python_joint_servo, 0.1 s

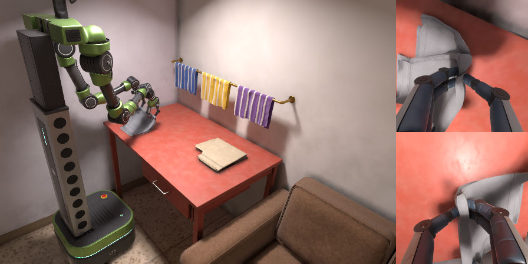R joints -29 16 90 -21 -76 -144, 556 3 876, -6 1 -100, -99 13 6, 5, tips 0 -9 142, 12 12 145, -12 13 145. L joints -5 9 98 -11 -73 -164, 571 200 875, -6 1 -100, 98 20 -6, 4, tips 0 9 142, 12 -12 145, -12 -13 145. Torso joints 657. Base. Camera -499 -1526 1747, 62 62 -47, 72 -69 4
right.servo_j([-0.504, 0.274, 1.572, -0.372, -1.326, -2.512])
right.gripper.move(0.005)
right.move_thumb(0.000, -0.009, 0.142)
right.move_index(0.012, 0.012, 0.145)
right.move_middle(-0.012, 0.013, 0.145)
left.servo_j([-0.084, 0.163, 1.719, -0.191, -1.270, -2.866])
left.gripper.move(0.004)
left.move_thumb(0.000, 0.009, 0.142)
left.move_index(0.012, -0.012, 0.145)
left.move_middle(-0.012, -0.013, 0.145)
torso.move(0.657)
base.move(0.000, 0.000, 0.000)

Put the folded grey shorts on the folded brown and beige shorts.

right.servo_j([-0.524, 0.258, 1.690, -0.398, -1.404, -2.533])
right.gripper.move(0.000)
right.move_thumb(0.000, 0.005, 0.135)
right.move_index(0.012, -0.003, 0.139)
right.move_middle(-0.012, -0.003, 0.138)
left.servo_j([-0.085, 0.142, 1.842, -0.189, -1.336, -2.878])
left.gripper.move(0.000)
left.move_thumb(0.000, -0.005, 0.135)
left.move_index(0.012, 0.003, 0.139)
left.move_middle(-0.012, 0.002, 0.139)
